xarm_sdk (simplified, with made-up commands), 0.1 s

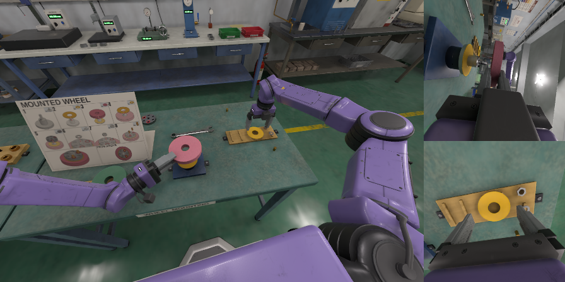R 578 -372 69, 0 -1 -100, -7 -100 1, 94. L 448 48 129, 47 -88 -1, 0 0 100, 19. Base. Head -14 50. Camera 125 -19 585, 62 -16 -77, -25 -97 0
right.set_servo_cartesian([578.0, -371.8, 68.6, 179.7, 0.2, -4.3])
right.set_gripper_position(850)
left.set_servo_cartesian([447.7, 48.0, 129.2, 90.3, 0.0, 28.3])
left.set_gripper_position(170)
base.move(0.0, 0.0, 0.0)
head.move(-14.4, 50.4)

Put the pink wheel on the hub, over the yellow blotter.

right.set_servo_cartesian([577.5, -371.7, 68.9, 179.7, 0.2, -4.3])
left.set_servo_cartesian([446.9, 48.1, 126.4, 89.7, -0.1, 28.3])
left.set_gripper_position(81)
